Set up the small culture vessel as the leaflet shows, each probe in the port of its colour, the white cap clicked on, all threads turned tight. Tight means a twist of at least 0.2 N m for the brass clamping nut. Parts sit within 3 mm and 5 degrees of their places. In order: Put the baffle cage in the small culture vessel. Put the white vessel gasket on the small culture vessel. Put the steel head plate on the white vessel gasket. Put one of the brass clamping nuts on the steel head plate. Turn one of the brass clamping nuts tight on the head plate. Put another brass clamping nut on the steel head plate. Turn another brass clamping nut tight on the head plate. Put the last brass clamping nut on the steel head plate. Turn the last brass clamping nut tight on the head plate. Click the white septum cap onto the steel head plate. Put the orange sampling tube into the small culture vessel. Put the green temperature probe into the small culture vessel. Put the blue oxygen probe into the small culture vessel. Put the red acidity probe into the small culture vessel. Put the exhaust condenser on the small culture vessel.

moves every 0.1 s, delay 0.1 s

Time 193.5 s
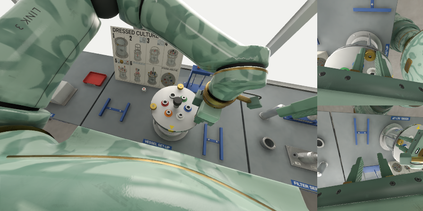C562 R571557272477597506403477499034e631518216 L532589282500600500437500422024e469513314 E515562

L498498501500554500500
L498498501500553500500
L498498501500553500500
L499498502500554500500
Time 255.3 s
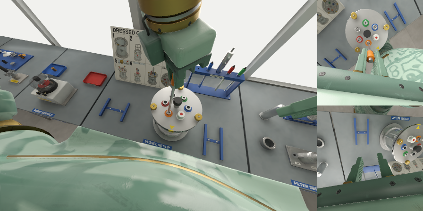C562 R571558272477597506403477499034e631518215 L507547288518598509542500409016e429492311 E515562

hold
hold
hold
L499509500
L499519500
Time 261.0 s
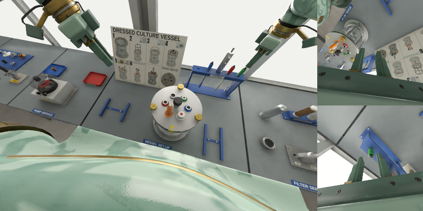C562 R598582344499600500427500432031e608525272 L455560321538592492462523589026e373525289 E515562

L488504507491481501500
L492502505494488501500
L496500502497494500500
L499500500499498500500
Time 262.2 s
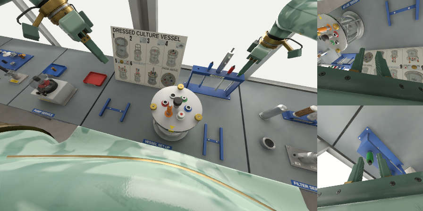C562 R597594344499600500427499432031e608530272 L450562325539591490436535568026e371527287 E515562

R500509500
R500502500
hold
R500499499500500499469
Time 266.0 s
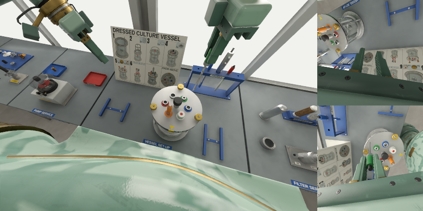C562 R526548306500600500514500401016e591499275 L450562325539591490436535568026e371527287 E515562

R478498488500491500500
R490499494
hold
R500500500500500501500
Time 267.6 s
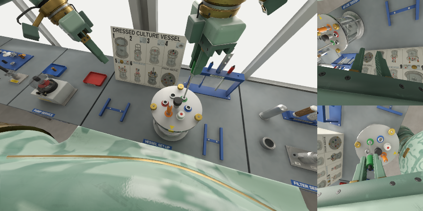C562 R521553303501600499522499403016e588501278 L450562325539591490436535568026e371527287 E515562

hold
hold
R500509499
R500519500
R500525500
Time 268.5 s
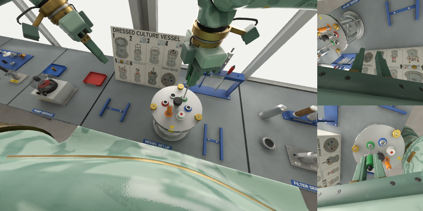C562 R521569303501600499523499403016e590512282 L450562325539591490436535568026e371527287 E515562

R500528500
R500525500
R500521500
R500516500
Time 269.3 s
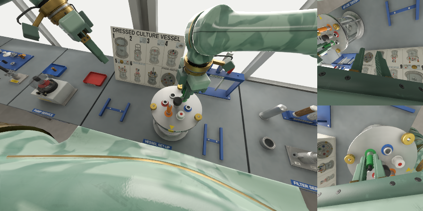C562 R521584303501600499523499403016e590522284 L450562325539591490436535568026e371527287 E515562

hold
hold
hold
hold
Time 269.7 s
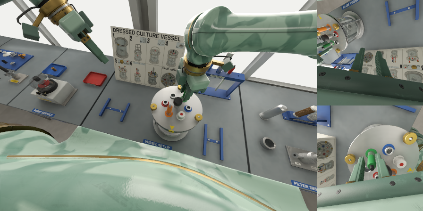C562 R521585303501600499523499403026e590522284 L450562325539591490436535568026e371527287 E515562

hold
R500498499
R500489499
R500480499500500500506
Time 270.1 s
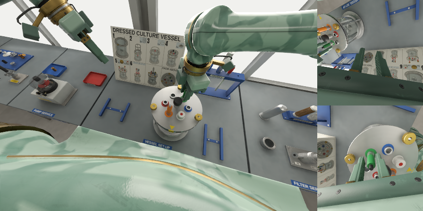C562 R521583303500600499523499403026e590521284 L450562325539591490436535568026e371527287 E515562

R500473499
R500470500
R501470500
R503475502
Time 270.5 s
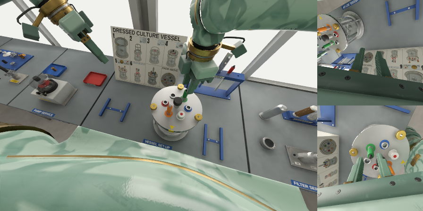C562 R521572303501600499523499403032e590514282 L450562325539591490436535568026e371527287 E515562

R510486511501499498500e502497498
R518498521501497497500e505508500
R525508529501496497500e507512500
R530512535502496496500
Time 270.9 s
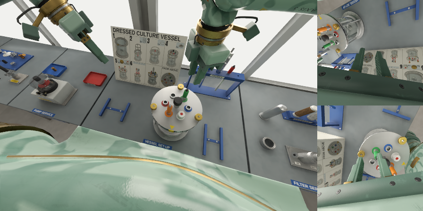C562 R527568310503600500526499403032e591512281 L450562325539591490436535568026e372527287 E515562

R532513537503496496500
R532512537502496496500
R532512537502495495500
R532513537503495495500
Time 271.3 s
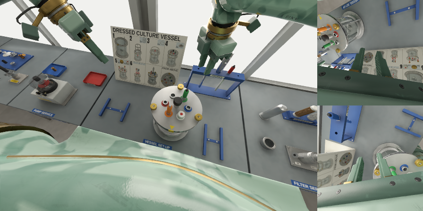C562 R540573327509600502532500405032e594519281 L450562325539591490436535568026e371527287 E515562

R532513537503496495500
R532513537502496495500
R530512536502495496500
R527511532502496496500
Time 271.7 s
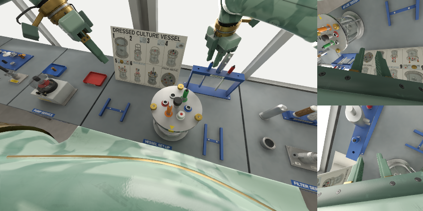C562 R554579343515599506538499408032e592526283 L450562325539591490436535568026e371527287 E515562

R521508524502497497500
R513505516502498498500
R506502508
hold
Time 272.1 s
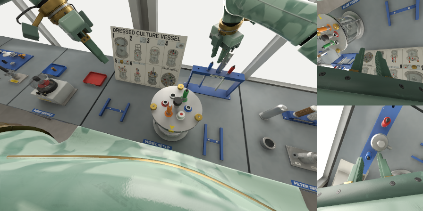C562 R562582353518598508542500409032e589531286 L450562325539591490436535568026e371527287 E515562

R500500500
hold
R500501500
R498506500
R496513501
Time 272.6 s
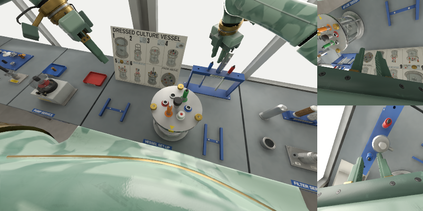C562 R562583353519598509542500409032e588532286 L450562325539591490436535568026e371527287 E515562

R496517502
R498518501
R499518500
R500516499
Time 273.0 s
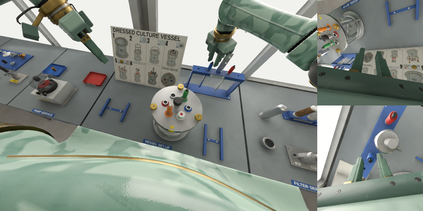C562 R561591354519598509542500409032e587537286 L450562325539591490436535568026e371527287 E515562

R500513499
R500511500
R500507500
hold
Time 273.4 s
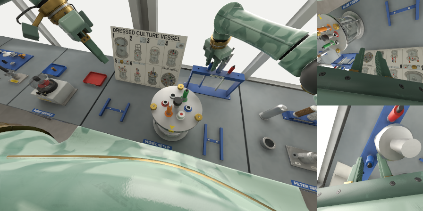C562 R561596354519598509542500409032e587539286 L450562325539591490436535568026e371527287 E515562

hold
R500499499500500500468
hold
hold
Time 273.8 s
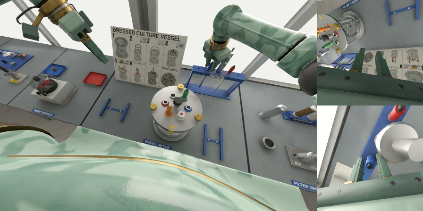C562 R561597354518598509542500409016e587539286 L450562325539591490436535568026e371527287 E515562

hold
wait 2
R500488499
R500477499
R500470500
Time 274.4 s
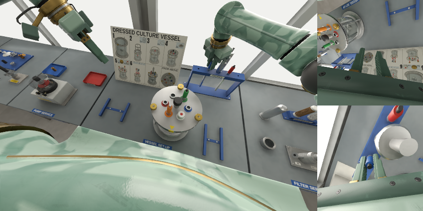C562 R561593354518598509542500409016e587538286 L450562325539591490436535568026e371527287 E515562

R499467500
R499466499
R500466499
R500467499
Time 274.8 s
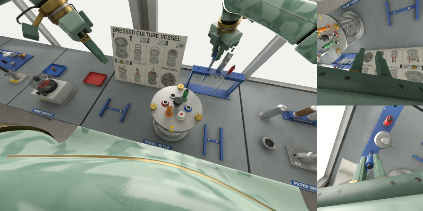C562 R561579354519598509542500409016e587531286 L450562325539591490436535568026e371527287 E515562

R500467500
R500466500
R500466499
R500467499
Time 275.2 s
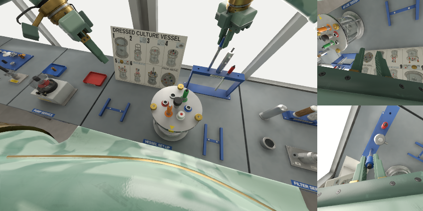C562 R561563354519598509542500409016e585520286 L450562325539591490436535568026e371527287 E515562

R499468497500498500500
R494475490499492500500
R489484482498485501500
R485490474498478502500
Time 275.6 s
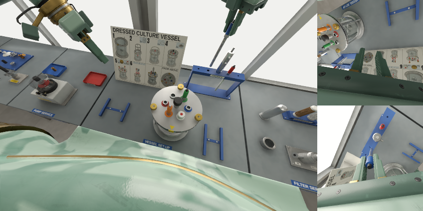C562 R559552351518598509550499413016e585515285 L450562325539591490436535568026e372527287 E515562

R481492468497471503500
R478492464496468502500
R477493462497468502500
R476493462498467502500
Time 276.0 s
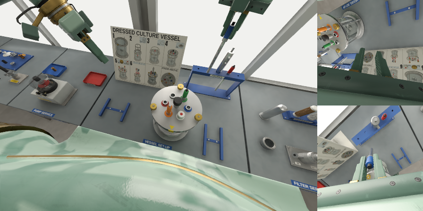C562 R550549337510599512582498443016e593514281 L450562325539591490436535568026e371527287 E515562

R477493462498467502500
R477492463499467502500
R477492463500467502500
R477493462501467502500
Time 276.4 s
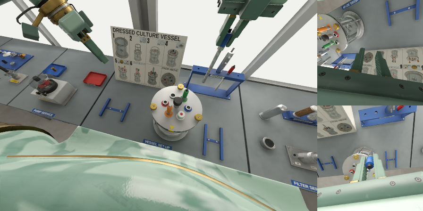C562 R541545320501599514599500490016e598515278 L450562325539591490436535568026e371527287 E515562

R477493462501467502500
R477492462502467501500
R477493463503467501500e498499501
R478495466503470501500
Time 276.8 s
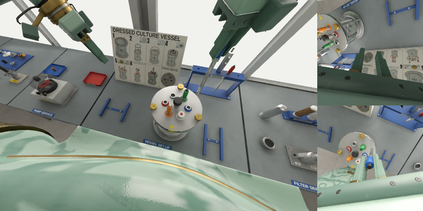C562 R531542304492599515592501539016e599517277 L450562325539591490436535568026e371527287 E515562

R481498470503474501500
R487506479502482501500
R493513489501491501500
R498510496500497500500
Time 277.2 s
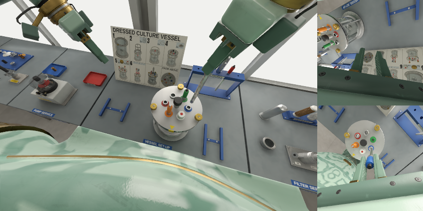C562 R524544293486598516574500567016e598520279 L450562325539591490436535568026e372527287 E515562

hold
hold
hold
R499504500499500500500
R499509501
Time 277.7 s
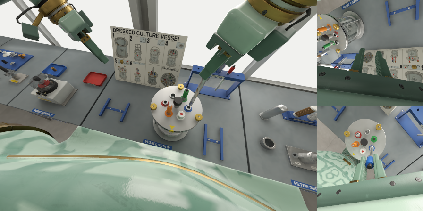C562 R524545292486598515573500568016e597521280 L450562325539591490436535568026e371527287 E515562

R499508501499500500500
R500506499
R500505499
R500505499
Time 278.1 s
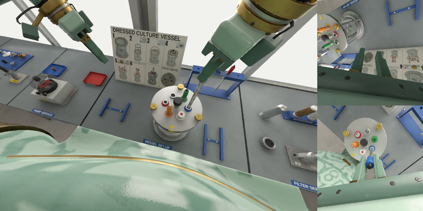C562 R524549293486598514573501568016e597523280 L450562325539591490436535568026e371527287 E515562

R500504499
R500504499
hold
R500500500
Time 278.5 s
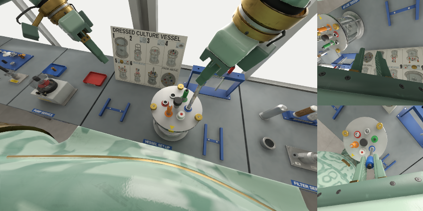C562 R523551292486598514573501568016e598526280 L450562325539591490436535568026e371527287 E515562

hold
hold
R500510499
R500521499
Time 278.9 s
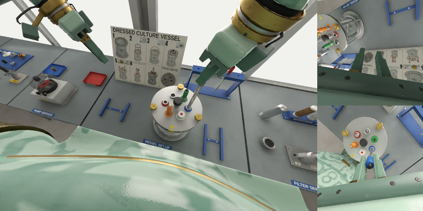C562 R523552293486598514573501568016e598527280 L450562325539591490436535568026e371527287 E515562

R500527500
R500529500e500529500
R500530499e499531499
R500530499e500530497
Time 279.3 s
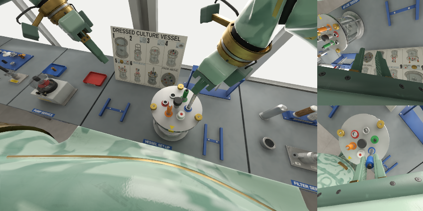C562 R523564293486598514573501568016e598540280 L450562325539591490436535568026e371527287 E515562

R501530500e500529495
R501530500e501529493
R501527499e499527493
R501524499
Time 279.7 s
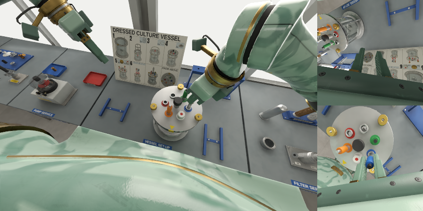C562 R523577293486598514573501568016e598550278 L450562325539591490436535568026e371527287 E515562

R500518500
R500511500500500499500
R500505500
R501503500500500500510
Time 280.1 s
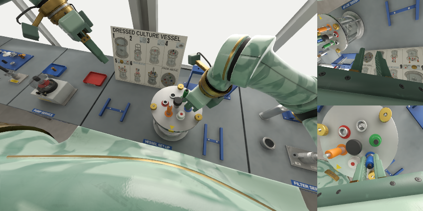C562 R523585293486598514573501568016e598558276 L450562325539591490436535568026e371527287 E515562

hold
hold
hold
hold
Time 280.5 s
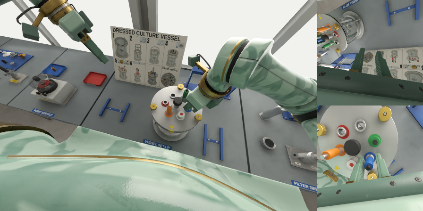C562 R524585293486598514573501568026e598559275 L450562325539591490436535568026e371527287 E515562

hold
hold
R500488499
R499477499500500500506
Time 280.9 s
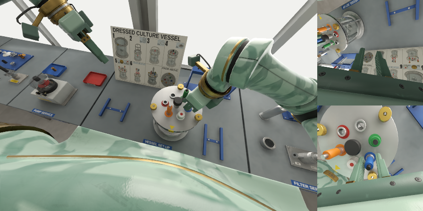C562 R524583293486598514573501568026e598556276 L450562325539591490436535568026e371527287 E515562

R499472499
R500469500
R502469500500501500500e500472505
R504472501499503501500
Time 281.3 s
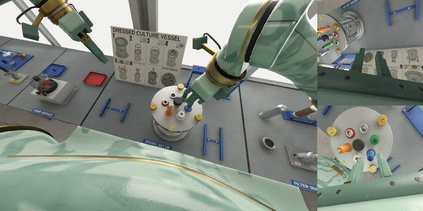C562 R524572293486598514573500568032e598546279 L450562325539591490436535568026e371527287 E515562

R513482503498510502500
R523492506497518503500
R531497508495525504500
R536499510494529505500
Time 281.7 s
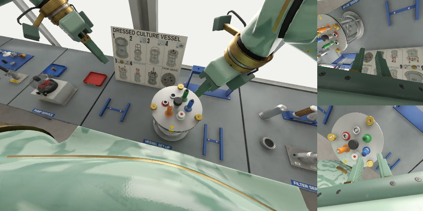C562 R531566295486598513586506551032e603539276 L450562325539591490436535568026e371527287 E515562

R538500510494530505500
R539500510494531504500
R538500512494531504500e519498476
R536500514494531504500e516501479
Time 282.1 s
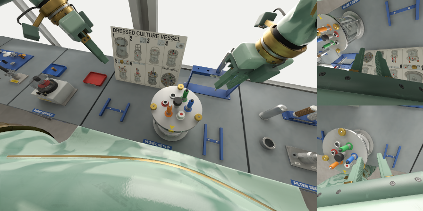C562 R550565301484598511599516499032e618538262 L450562325539591490436535568026e371527287 E515562

R533500516494531504500
R531500518494531503500
R528500521493531503500
R526499524493531504500
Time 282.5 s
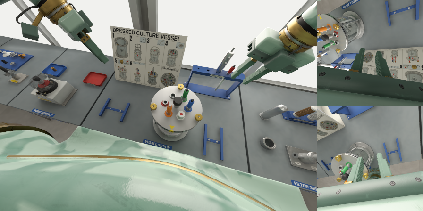C562 R562565308483598509588519457032e621536256 L450561325539591490436535568026e371527287 E515562

R524499527494531503500
R521500529494530503500
R518500531494530503500
R517499534493531502500
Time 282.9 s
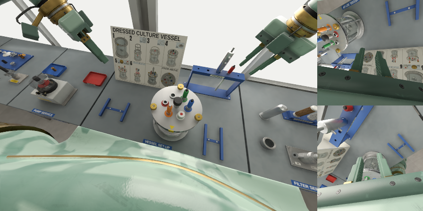C562 R572565320481598507557517420032e620533257 L450561325539591490436535568026e371527287 E515562

R515499535493531502500
R514501536494531503500
R513508537494530502500
R513517535493529502500
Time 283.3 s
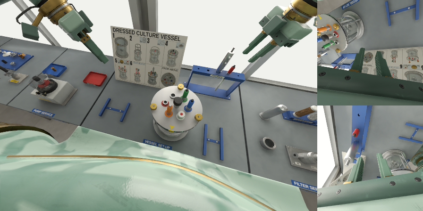C562 R580566336480598505512507401032e614530266 L450562325539591490436535568026e371527287 E515562

R509528527495523501500
R506537517497515500500
R503532508499507500500
R500522503
